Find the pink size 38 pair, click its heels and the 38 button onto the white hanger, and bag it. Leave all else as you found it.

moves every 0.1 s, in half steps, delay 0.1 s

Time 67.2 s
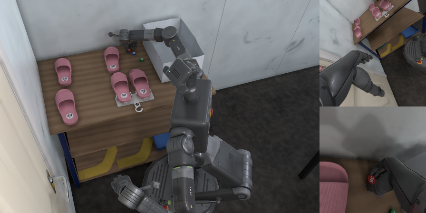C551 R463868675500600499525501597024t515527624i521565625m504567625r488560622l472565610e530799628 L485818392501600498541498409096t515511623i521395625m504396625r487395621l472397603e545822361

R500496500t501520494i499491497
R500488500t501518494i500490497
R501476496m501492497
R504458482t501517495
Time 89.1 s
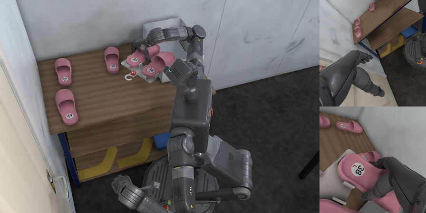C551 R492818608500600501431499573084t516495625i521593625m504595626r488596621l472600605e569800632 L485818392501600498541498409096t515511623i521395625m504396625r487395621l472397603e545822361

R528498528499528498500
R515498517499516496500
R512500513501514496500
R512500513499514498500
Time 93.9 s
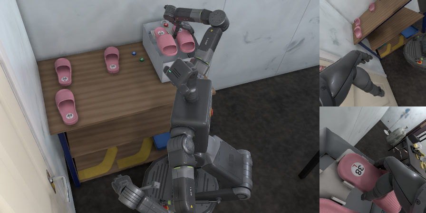C551 R551825660500600498592500539084t517494624i521592626m505594626r488595622l472598606e590757611 L485818392501600498541498409096t515511623i521395625m504396625r487395621l472397603e545822361

R498596501500500500500
R498598501
R498600499
R498598499
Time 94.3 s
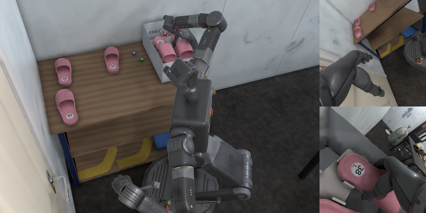C551 R551845660501600498592500539084t517494624i521592626m505594626r488595622l473598606e587764617 L485818392501600498541498409096t515511623i521395625m504396625r487395621l472397603e545822361

R498586499
R498576499t493531501r500496500
R498554501
R500538500
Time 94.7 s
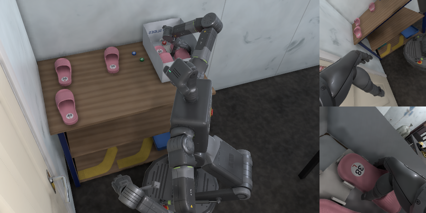C551 R551863660501600497592500539084t516494624i521592626m505594626r488595622l473598606e583770622 L485818392501600498541498409096t515511623i521395625m504396625r487395621l472397603e545822361

R500522500
R498514499
hold
hold
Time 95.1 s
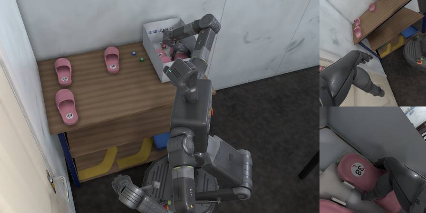C551 R551867660501600498592500539084t516494624i521591626m505594626r488595622l473598606e582772623 L485818392501600498541498409096t515511623i521395625m504396625r487395621l472397603e545822361

hold
Rl501500500
hold
hold
R498496499l501501499
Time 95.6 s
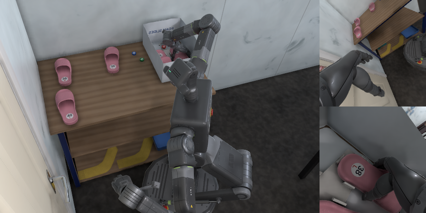C551 R551867660501600498592500539084t514495624i521592626m505594626r488596622l473599605e582772623 L485818392501600498541498409096t515511623i521395625m504396625r487395621l472397603e545822361

hold
Rt498530501
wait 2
R498498499500500500500t499515502i500492501m500496500r500497500
Rt499500500i500500501m500500501r500501500
Rt499499500i500501500m500501500l500501499
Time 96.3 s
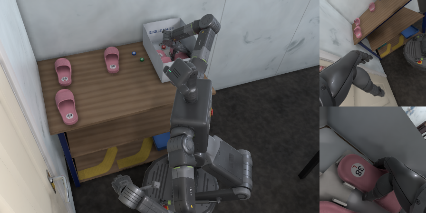C551 R551867660501600498592500539085t515493624i522592626m505595626r488596622l473600605e582772623 L485818392501600498541498409096t515511623i521395625m504396625r487395621l472397603e545822361

Rt499499500i500501500m500502500r500502500l500502499
Rt499500500i500502499m500503499r500503500l500504498
R498498501t499500500i500503500m500503500r500504500
Rt500496499i500509499m500509500r500508500l499505497
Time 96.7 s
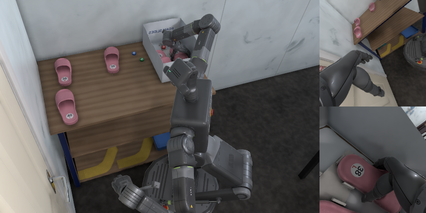C551 R551867660501600498592500539091t514491624i522595626m505598626r488599622l473602604e582772623 L485818392501600498541498409096t515511623i521395625m504396625r487395621l472397603e545822361

Rm500509500r500507500
Ri500508498l499502499
Rt501500500
hold
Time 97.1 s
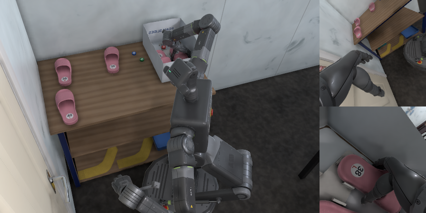C551 R551867660501600498592500539096t515487623i522604624m505606626r488606622l473603603e582772623 L485818392501600498541498409096t515511623i521395625m504396625r487395621l472397603e545822361

hold
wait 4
R498496501
R498492501
R498482501
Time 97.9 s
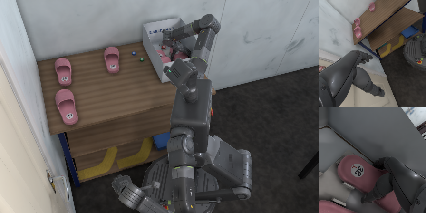C551 R551866660501600498592500539096t515488623i522605624m505606626r488606622l472605602e582772623 L485818392501600498541498409096t515511623i521395625m504396625r487395621l472397603e545822361

R498468499e512490492
R498450499
R498432501
R500414500
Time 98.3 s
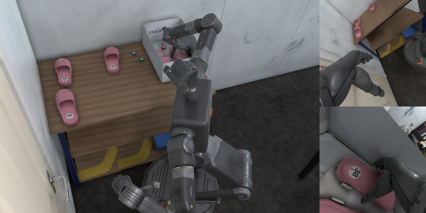C551 R551856660501600498592500539096t515488623i522605624m505606626r488606622l472605602e585768621 L485818392501600498541498409096t515511623i521395625m504396625r487395621l472397603e545822361

R498400499
R498392499
R498390501e518466468
R498392499e517470471
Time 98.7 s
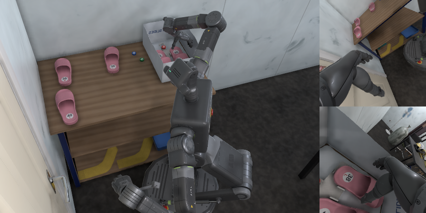C551 R551835660501600498592500539096t515488623i522605624m505606626r488606622l472605602e589760614 L485818392501600498541498409096t515511623i521395625m504396625r487395621l472397603e545822361

R498394492
R500404477
R501420456
R503434435
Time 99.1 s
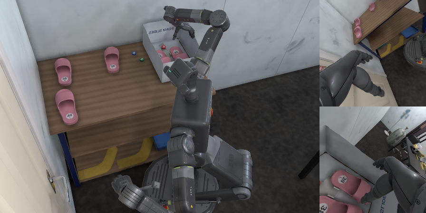C551 R551817654501600498592500539096t515488623i522605624m505606626r488606622l472605602e592753607 L485818392501600498541498409096t515511623i521395625m504396625r487395621l472397603e545822361

R503446418
R505458418
R504470431
R503480456
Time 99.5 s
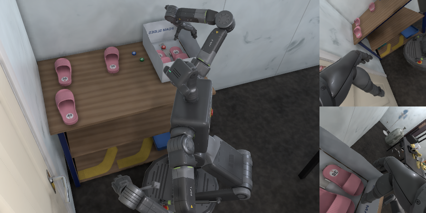C551 R552809640501600498592500539096t515488623i522605624m505606626r488606622l472605602e597748599 L485818392501600498541498409096t515511623i521395625m504396625r487395621l472397603e545822361

R499490480498500499500
R497498495
hold
hold
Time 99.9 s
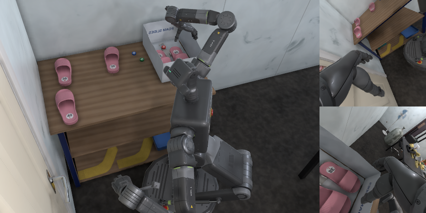C551 R552808637501600497592500539096t515488623i522605624m505606626r488606622l472605602e598747597 L485818392501600498541498409096t515511623i521395625m504396625r487395621l472397603e545822361

R499500502
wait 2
R497500505
hold
R499500502
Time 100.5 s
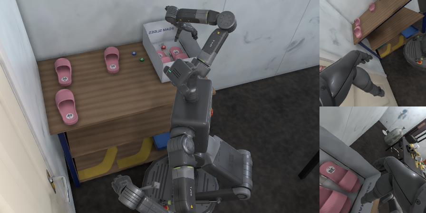C551 R552808638501600497592500539096t515488623i522605624m505606626r488606622l472605602e598747598 L485818392501600498541498409096t515511623i521395625m504396625r487395621l472397603e545822361

hold
hold
hold
hold
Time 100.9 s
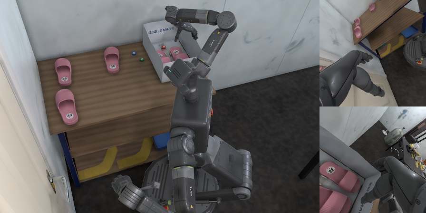C551 R552808638501600497592500539096t515488623i522605624m505606626r488606622l472605602e598747598 L485818392501600498541498409096t515511623i521395625m504396625r487395621l472397603e545822361

hold
hold
hold
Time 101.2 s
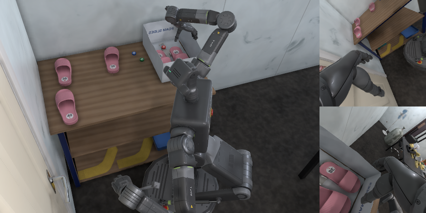C551 R552808638501600497592500539096t515488623i522605624m505606626r488606622l472605602e598747598 L485818392501600498541498409096t515511623i521395625m504396625r487395621l472397603e545822361

hold
hold
hold
hold
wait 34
done
